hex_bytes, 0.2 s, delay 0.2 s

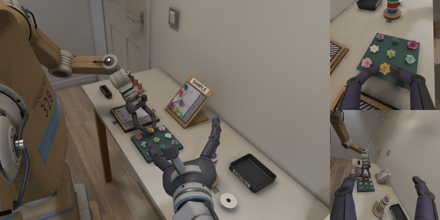R 54 345 377, -3 7 100, 90 -43 6, 126, tips 0 -74 146, 0 74 147. L -29 673 767, 54 74 -39, -60 1 -80, 23, tips 0 19 146, 0 -20 146. Base. Camera 718, 3 60 80, 100 -5 0

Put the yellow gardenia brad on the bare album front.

7FC8037FB8008008000008008008008008008007727E66A0800800800EFE800800800800800800800800800
